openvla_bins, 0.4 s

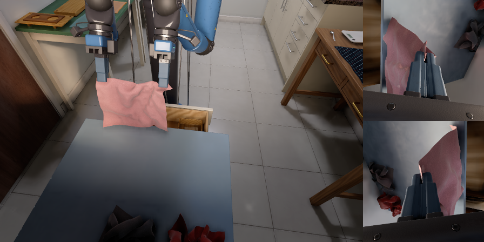R -251 -138 624, -8 95 32, 8 -31 95, 2. L -56 -118 614, -8 95 31, -8 31 -95, 2. Base. Camera 727, 3 -65 -76

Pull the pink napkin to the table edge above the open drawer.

130 122 157 136 129 128 8 130 122 157 138 129 127 8 128 128 128
